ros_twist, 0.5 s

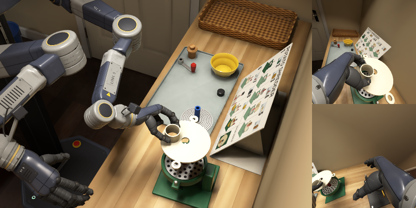R 525 -320 1219, 31 60 -74, 88 -47 -1, 96, tips 15 -12 123, 21 106 124, 4 106 125, -13 107 122, -28 104 102. L 617 -14 1068, 73 3 -69, 4 -100 -1, 39, tips 15 -19 124, 24 -73 125, 5 -72 125, -10 -43 56, -22 -42 51. Base. Camera 917 -597 1997, -33 55 -77, 87 48 -3

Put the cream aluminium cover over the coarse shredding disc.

right_twist: {linear: {x: 0.000, y: 0.000, z: 0.000}, angular: {x: 0.00, y: 0.00, z: 0.00}}
right_gripper: {position: 0.096}
right_thumb: {thumb_x: 0.000, thumb_y: 0.000, thumb_z: 0.000}
right_index: {index_x: 0.000, index_y: 0.000, index_z: 0.000}
right_middle: {middle_x: 0.000, middle_y: 0.000, middle_z: 0.000}
right_ring: {ring_x: 0.000, ring_y: 0.000, ring_z: 0.000}
right_little: {little_x: 0.000, little_y: 0.000, little_z: 0.000}
left_twist: {linear: {x: 0.001, y: 0.001, z: -0.091}, angular: {x: 0.01, y: -0.02, z: 0.00}}
left_gripper: {position: 0.024}
left_thumb: {thumb_x: 0.000, thumb_y: 0.000, thumb_z: 0.000}
left_index: {index_x: 0.000, index_y: 0.000, index_z: 0.000}
left_middle: {middle_x: 0.000, middle_y: 0.000, middle_z: 0.000}
left_ring: {ring_x: 0.000, ring_y: 0.000, ring_z: 0.000}
left_little: {little_x: 0.000, little_y: 0.000, little_z: 0.000}
cmd_vel: {linear: {x: 0.000, y: 0.000}, angular: {z: 0.000}}
